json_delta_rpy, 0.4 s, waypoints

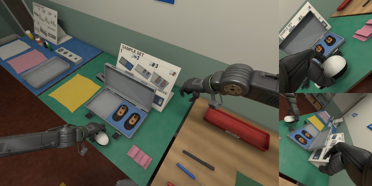R 443 -198 292, 7 -6 -100, 67 75 0, 11, tips 13 22 104, 13 56 105, 5 36 63, -8 34 55, -18 33 50. L 362 210 70, 0 0 -100, -79 61 0, 52, tips 13 -7 104, 20 -72 106, 5 -72 105, -9 -35 47, -18 -35 43. Base. Head 0 52. Camera 128 0 728, 61 0 -79, 0 -100 0

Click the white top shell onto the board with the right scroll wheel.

{"right": {"position": {"x": 0.0, "y": -0.1, "z": 0.0}, "thumb": {"thumb_x": 0.2, "thumb_y": 0.5, "thumb_z": 0.0}, "index": {"index_x": -0.1, "index_y": -0.4, "index_z": 0.0}, "middle": {"middle_x": 0.0, "middle_y": -0.1, "middle_z": 0.0}, "little": {"little_x": 0.2, "little_y": 0.0, "little_z": 0.1}}, "left": {"position": {"x": 12.7, "y": -20.8, "z": 30.0}, "rotation": {"roll": 0.6, "pitch": -0.5, "yaw": -15.4}, "grip": 0.47, "thumb": {"thumb_x": 0.9, "thumb_y": -14.5, "thumb_z": -1.1}, "index": {"index_x": -0.1, "index_y": 7.7, "index_z": -0.3}, "middle": {"middle_x": 0.4, "middle_y": 6.7, "middle_z": -0.9}, "ring": {"ring_x": -0.4, "ring_y": -0.3, "ring_z": -0.3}, "little": {"little_x": 0.2, "little_y": -0.2, "little_z": -0.3}}, "base": {"forward": 0.1, "left": 0.1, "turn_left": 0.0}, "head": {"pan": -0.1, "tilt": 0.0}}
